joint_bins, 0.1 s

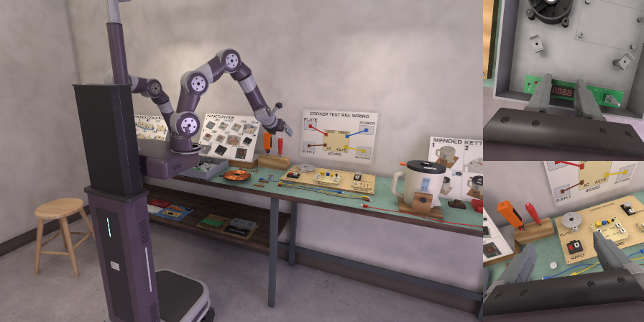R joints 38 17 30 103 131 34 27, 528 -431 291, 84 -11 -53, -14 -99 0, 94. L joints -13 8 82 67 -66 6 -101, 453 121 68, 36 2 -93, 2 -100 -1, 39. Torso joints 718. Base. Camera -831 -886 575, 85 43 -29, 45 -89 -1

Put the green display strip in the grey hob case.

128 128 128 128 128 128 128 255 128 128 131 125 127 128 129 0 128 128 128 128
